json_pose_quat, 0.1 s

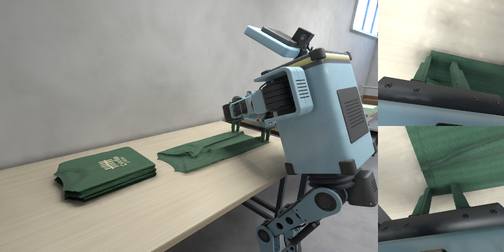R 555 -163 24, 0 -1 -100, 0 100 -1, 42. L 320 -165 23, -1 -1 -100, 1 100 -1, 42. Base. Camera -356 1017 484, 74 -61 -29, -63 -78 2
{"right": {"position": [0.555, -0.163, 0.024], "rotation": [0.001, 0.002, 1.000, -0.003], "gripper": 0.042}, "left": {"position": [0.320, -0.165, 0.023], "rotation": [0.003, -0.006, -1.000, 0.004], "gripper": 0.042}, "base": [0.000, 0.000, 0.000]}

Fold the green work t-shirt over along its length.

{"right": {"position": [0.555, -0.163, 0.021]}, "left": {"position": [0.320, -0.165, 0.021]}}
